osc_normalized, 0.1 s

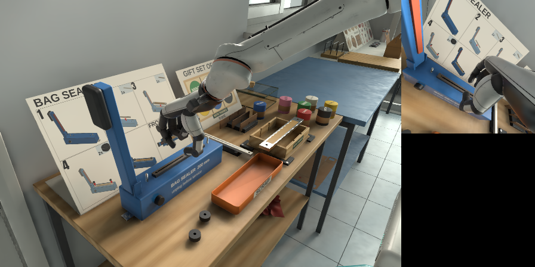R 685 227 796, 0 0 -100, 100 1 0, 18, tips 24 39 155, 24 95 157, 9 62 105, -14 57 93, -30 55 84. Camera 230 710 1222, 55 -68 -49, -77 -63 2

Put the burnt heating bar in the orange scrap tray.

[0.000, 0.000, 0.000, 0.000, 0.000, 0.000, 0.78, 0.000, 0.000, 0.000, 0.000, 0.000, 0.000, 0.000, 0.000, 0.000, 0.000, 0.000, 0.000, 0.000, 0.000, 0.000]
